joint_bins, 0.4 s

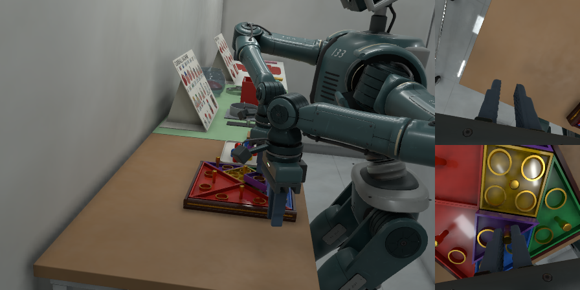R joints 98 7 -111 120 -93 69 -45, 271 15 73, 0 0 -100, -39 -92 0, 12. L joints 105 108 -109 138 -96 90 -136, 244 395 121, 0 0 -100, 24 -97 0, 20. Torso joints 382. Base. Camera 297 1179 517, 8 -94 -32, -99 -11 8

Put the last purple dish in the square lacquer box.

126 127 126 127 126 127 129 0 128 128 128 128 128 128 128 47 128 128 128 128
